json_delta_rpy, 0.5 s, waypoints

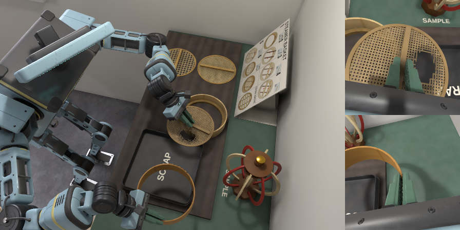R 678 -379 163, 74 10 -67, 13 -99 0, 4. L 660 36 115, 66 -12 -74, -18 -98 -1, 11. Base. Camera 794 -594 1139, -18 52 -83, 95 32 0

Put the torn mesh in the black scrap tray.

{"right": {"position": {"x": -0.2, "y": 0.1, "z": 0.4}, "rotation": {"roll": 0.2, "pitch": 0.0, "yaw": 0.0}, "grip": 0.00}, "left": {"position": {"x": -53.6, "y": -166.6, "z": -21.3}, "rotation": {"roll": 0.3, "pitch": 0.2, "yaw": -28.8}, "grip": 0.00}}
